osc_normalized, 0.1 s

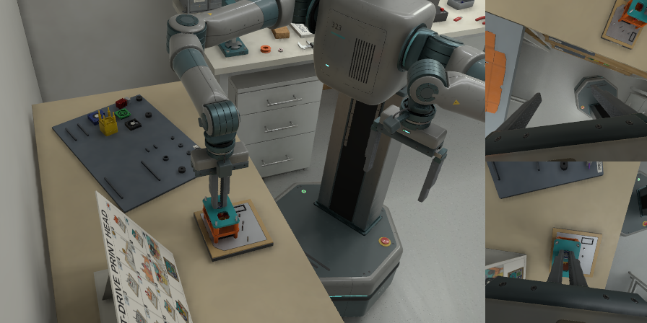R 669 9 98, 0 0 -100, -88 48 0, 12. L 452 347 251, 0 0 -100, 0 -100 0, 128. Base. Camera 1342 647 1043, -58 -49 -66, -67 74 4

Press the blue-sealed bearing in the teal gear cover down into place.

[0.000, 0.000, 0.025, 0.000, 0.000, 0.000, 0.81, 0.000, 0.000, 0.000, 0.000, 0.000, 0.000, -1.00, 0.000, 0.000, 0.000]
